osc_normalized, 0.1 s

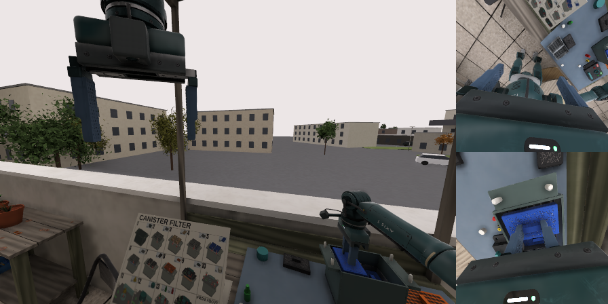R 456 -577 169, 0 0 -100, 83 -56 0, 35. L 352 20 607, 0 0 -100, 0 -100 0, 110. Base. Camera 118 -27 608, 95 -29 -14, -29 -96 0

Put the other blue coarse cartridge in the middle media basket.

[-0.001, -0.005, -0.091, 0.000, 0.000, 0.000, 0.46, 0.000, 0.000, 0.000, 0.000, 0.000, 0.000, -1.00, 0.000, 0.000, 0.000]
